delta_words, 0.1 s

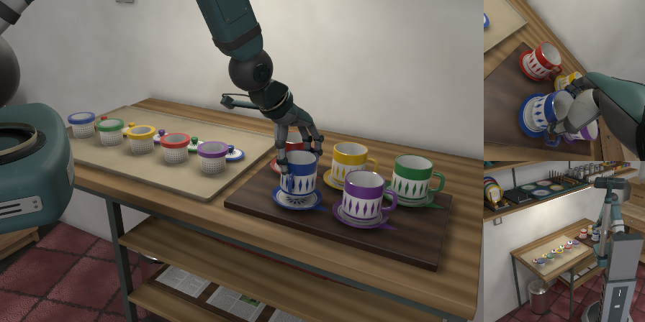R 114 371 758, 13 98 -14, 73 0 68, 67, tips 15 6 124, 22 87 125, 4 88 125. Base. Camera 484, 0 44 90, 100 0 0

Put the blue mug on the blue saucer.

R left 1 down 11 near 1 tipaway 0 close 15t501522498i499485499m500493499
